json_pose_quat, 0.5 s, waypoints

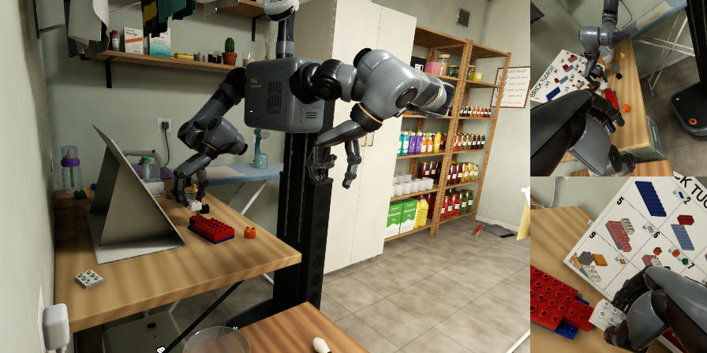R 462 80 70, 0 0 -100, 100 -6 0, 25, tips 16 23 123, 25 64 125, 6 65 124, -13 41 61. L 315 457 196, 1 0 -100, -24 97 0, 43, tips 17 -17 124, 26 -76 125, 6 -76 125, -13 -41 67. Base. Camera 854 854 347, -64 -74 -23, -76 65 5
{"right": {"position": [0.462, 0.080, 0.070], "rotation": [0.001, 0.727, 0.686, 0.000], "gripper": 0.025, "thumb": [0.016, 0.023, 0.123], "index": [0.025, 0.064, 0.125], "middle": [0.006, 0.065, 0.124], "ring": [-0.013, 0.041, 0.061]}, "left": {"position": [0.315, 0.457, 0.196], "rotation": [0.004, -0.121, 0.993, 0.000], "gripper": 0.043, "thumb": [0.017, -0.017, 0.124], "index": [0.026, -0.076, 0.125], "middle": [0.006, -0.076, 0.125], "ring": [-0.013, -0.041, 0.067]}, "base": [0.000, 0.000, 0.000]}

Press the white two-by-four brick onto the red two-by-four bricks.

{"right": {"position": [0.459, 0.175, 0.066], "rotation": [-0.001, 0.679, 0.734, 0.002], "gripper": 0.011, "thumb": [0.021, 0.055, 0.112], "index": [0.024, 0.047, 0.119], "middle": [0.006, 0.051, 0.118], "ring": [-0.013, 0.042, 0.057]}, "left": {"position": [0.315, 0.459, 0.195], "rotation": [0.003, -0.123, 0.992, 0.001], "gripper": 0.044, "thumb": [0.016, -0.016, 0.124]}}
